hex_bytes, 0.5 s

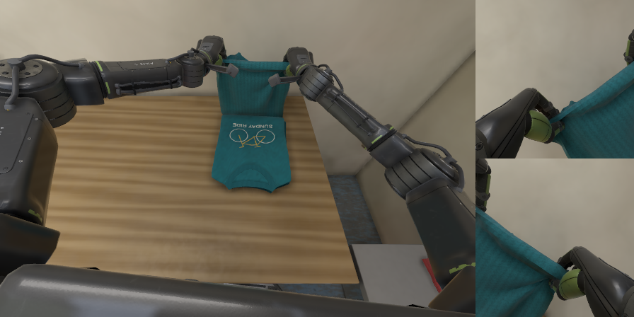R 165 375 641, -8 76 65, -2 -65 76, 1, tips 13 41 122, 20 57 126, 5 58 127, -13 50 122, -28 50 109. L -52 350 654, 19 76 62, -15 65 -75, 0, tips 20 -34 124, 22 -52 126, 5 -48 126, -13 -47 121, -28 -49 109. Base. Head 6 54. Camera 626, 0 82 58, 100 0 0

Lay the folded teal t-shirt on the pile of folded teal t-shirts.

8216A9760800800800FFF80080080080080080080080080080080080080080080084395675C800800800FFF800800800800800800800800800800800800800800800800800800800800
